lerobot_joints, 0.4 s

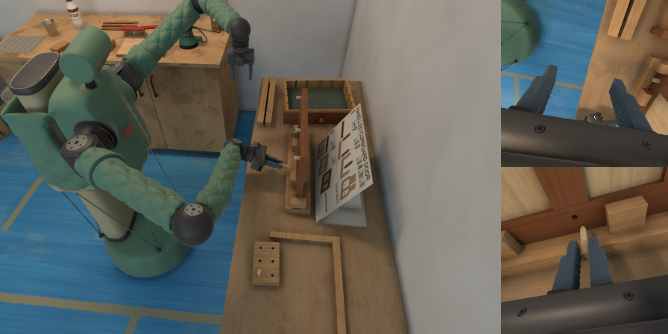R joints 98 39 -114 125 14 -84 -71, 785 -104 67, 93 -9 -36, -10 -100 -1, 12. L joints 121 52 -97 119 -66 95 -27, 621 201 301, 0 0 -100, 100 -8 0, 64. Torso joints 498. Base. Camera 722 -1029 1096, -4 66 -75, 100 3 -3
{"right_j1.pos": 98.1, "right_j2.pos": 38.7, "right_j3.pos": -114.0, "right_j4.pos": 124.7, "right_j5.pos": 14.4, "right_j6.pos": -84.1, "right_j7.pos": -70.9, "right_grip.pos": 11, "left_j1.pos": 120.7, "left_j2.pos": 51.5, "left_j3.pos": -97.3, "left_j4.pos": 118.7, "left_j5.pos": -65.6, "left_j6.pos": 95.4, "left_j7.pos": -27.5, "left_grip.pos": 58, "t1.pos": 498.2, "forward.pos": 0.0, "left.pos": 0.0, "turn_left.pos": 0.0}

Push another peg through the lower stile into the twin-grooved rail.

{"right_j1.pos": 97.9, "right_j2.pos": 37.0, "right_j3.pos": -115.2, "right_j4.pos": 122.6, "right_j5.pos": 11.1, "right_j6.pos": -84.0, "right_j7.pos": -70.4, "right_grip.pos": 0, "left_j1.pos": 120.6, "left_j2.pos": 51.6, "left_j3.pos": -97.3, "left_j4.pos": 118.8, "left_j5.pos": -65.7, "left_j6.pos": 95.3, "left_j7.pos": -27.4, "left_grip.pos": 58, "t1.pos": 499.7, "forward.pos": 0.1, "left.pos": 0.0, "turn_left.pos": 0.0}
